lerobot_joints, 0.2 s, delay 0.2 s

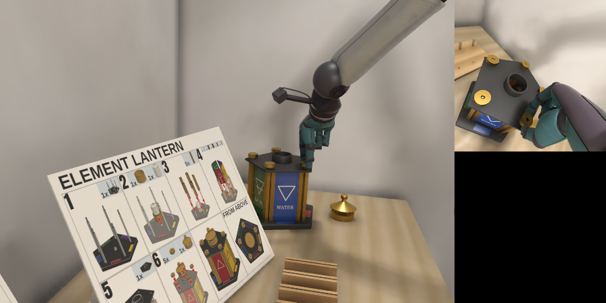R joints -5 21 -21 117 -47 35 101, 449 -192 966, 0 0 -100, 21 -98 0, 9, tips 13 30 125, 18 63 125, 7 45 69, -10 42 62, -21 40 56. Torso joints 683. Base. Camera 432 821 1255, 20 -94 -26, -98 -21 3
{"j1.pos": -4.7, "j2.pos": 20.9, "j3.pos": -21.3, "j4.pos": 116.8, "j5.pos": -47.1, "j6.pos": 35.3, "j7.pos": 100.9, "grip.pos": 10, "thumb_x.pos": 12.6, "thumb_y.pos": 29.5, "thumb_z.pos": 124.6, "index_x.pos": 18.1, "index_y.pos": 63.2, "index_z.pos": 125.3, "middle_x.pos": 6.9, "middle_y.pos": 44.7, "middle_z.pos": 69.1, "ring_x.pos": -9.6, "ring_y.pos": 41.6, "ring_z.pos": 62.1, "little_x.pos": -21.1, "little_y.pos": 40.3, "little_z.pos": 56.2, "t1.pos": 683.1, "forward.pos": 0.0, "left.pos": 0.0, "turn_left.pos": 0.0}

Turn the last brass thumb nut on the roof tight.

{"j1.pos": -4.7, "j2.pos": 20.9, "j3.pos": -21.3, "j4.pos": 116.7, "j5.pos": -47.0, "j6.pos": 35.3, "j7.pos": 100.8, "grip.pos": 15, "thumb_x.pos": 17.9, "thumb_y.pos": 25.3, "thumb_z.pos": 123.8, "index_x.pos": 14.7, "index_y.pos": 67.5, "index_z.pos": 124.5, "middle_x.pos": 6.9, "middle_y.pos": 44.6, "middle_z.pos": 69.1, "ring_x.pos": -9.6, "ring_y.pos": 41.6, "ring_z.pos": 62.2, "little_x.pos": -20.9, "little_y.pos": 40.3, "little_z.pos": 56.2, "t1.pos": 683.1, "forward.pos": 0.0, "left.pos": -0.1, "turn_left.pos": 0.0}
